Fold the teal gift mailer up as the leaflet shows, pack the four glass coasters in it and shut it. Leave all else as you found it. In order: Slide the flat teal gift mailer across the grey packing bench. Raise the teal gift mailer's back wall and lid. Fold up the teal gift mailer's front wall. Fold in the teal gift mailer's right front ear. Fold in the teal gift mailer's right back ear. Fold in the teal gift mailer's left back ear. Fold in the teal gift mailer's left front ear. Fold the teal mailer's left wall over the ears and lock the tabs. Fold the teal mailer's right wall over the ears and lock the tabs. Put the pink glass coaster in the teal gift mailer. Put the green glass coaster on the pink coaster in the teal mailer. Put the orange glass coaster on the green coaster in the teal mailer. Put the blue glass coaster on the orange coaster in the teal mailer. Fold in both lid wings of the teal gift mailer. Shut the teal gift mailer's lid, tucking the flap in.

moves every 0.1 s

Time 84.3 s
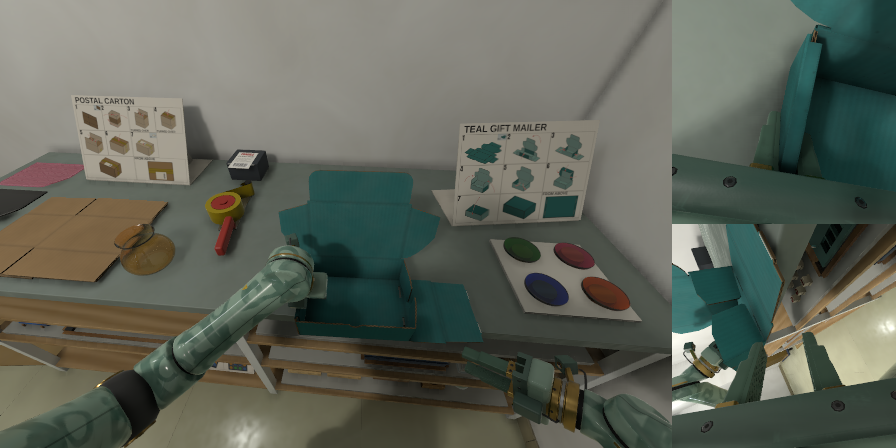C543 R563637293431543557534590473038e629572209 L481636333503591541600500494009e424609270 E505543

hold
R499500500500500500497
hold
R499500501499500500497
hold
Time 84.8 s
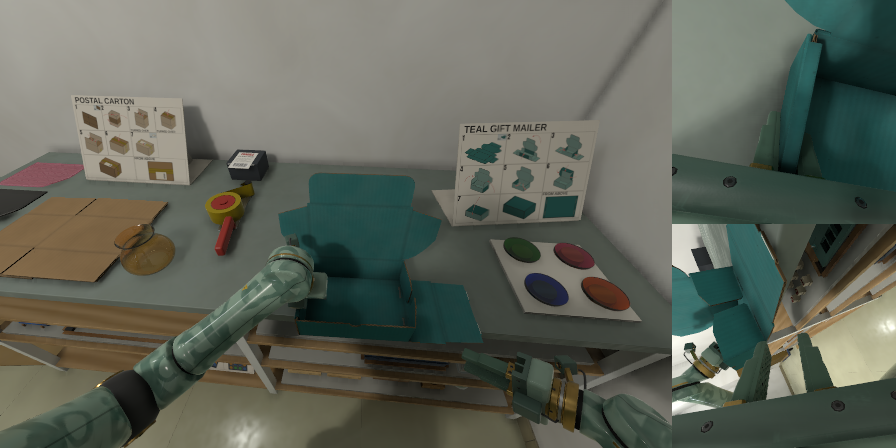C543 R563637293431544557533590472029e629572209 L481636332503591541600500494009e424609269 E505543

R500500501500500500497
hold
R500500501500500500497
hold
R500500500500500500497
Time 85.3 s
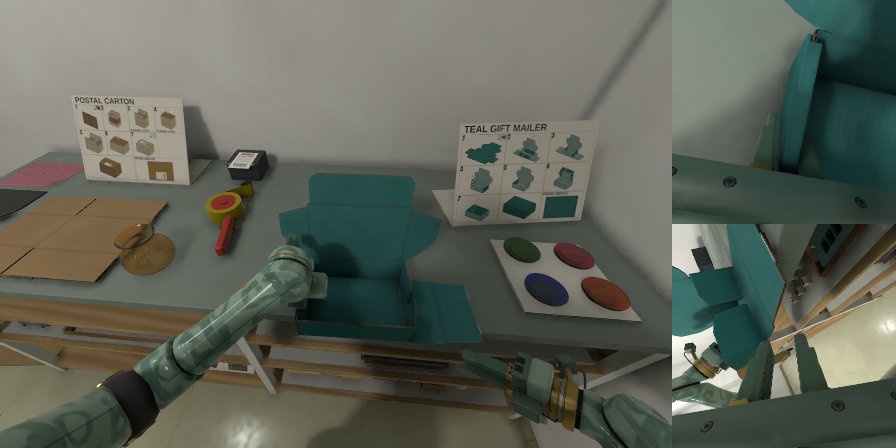C543 R563637293431543557533590472020e629572209 L481636332503591541600500493009e424609269 E505543

hold
R499500501500500500497
R499500501
R500500501500500500497
R500500500500500500483 L499509500501500500490
